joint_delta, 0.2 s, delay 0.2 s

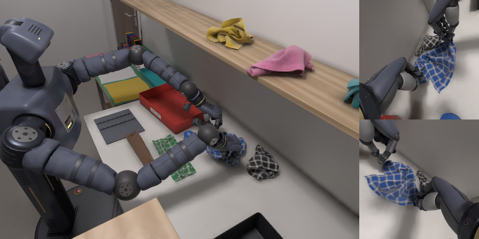R joints 63 14 -34 61 41 -69 -3, 749 -120 882, 11 6 -99, 89 43 13, 0, tips 13 42 124, 21 49 125, 3 50 125, -12 47 122, -27 49 110. L joints 101 19 -114 69 78 -36 42, 723 48 883, 13 -5 -99, -92 37 -14, 0, tips 14 -48 121, 25 -47 124, 4 -51 125, -10 -41 60, -21 -41 54. Torso joints 586. Base. Camera 488 -759 1588, 7 78 -62, 100 -8 1

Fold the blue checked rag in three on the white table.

Rt507533481i497480490m502490495r500500500l500500500 L491474500480504475521528t498525502i503480503m500481502r500500502l500501503 B500500500
